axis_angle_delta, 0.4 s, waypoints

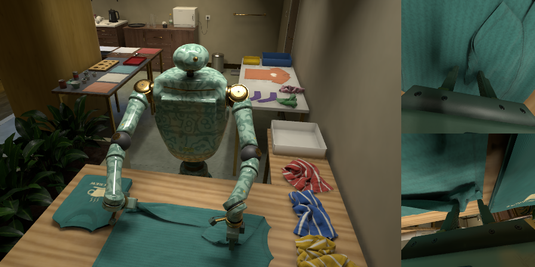R 456 -221 851, -66 1 -75, -1 -100 0, 43. L 581 261 827, 0 0 -100, -100 1 0, 43. Base. Camera 1339 245 1801, -85 -13 -51, -15 99 0

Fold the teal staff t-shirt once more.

right position: 2.0 -0.5 2.6; rotation: -0.02 -1.00 0.01 12.6; gripper: 4.4
left position: 1.3 -0.1 2.6; rotation: 0.31 -0.91 -0.28 0.2; gripper: 4.4
base: 0.0 0.0 0.0
